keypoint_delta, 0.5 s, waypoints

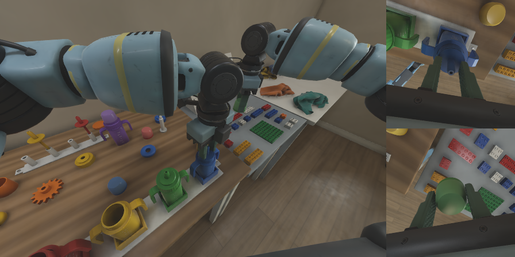R 179 269 420, 2 100 1, 11 -2 99, 47. L 41 296 225, 0 100 1, 74 0 67, 29. Base. Head -7 43. Camera 1291, 0 68 73, 100 0 0

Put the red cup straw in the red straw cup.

R500500499501499506499499497 L489461504503500503497500497 B500500500 E500500
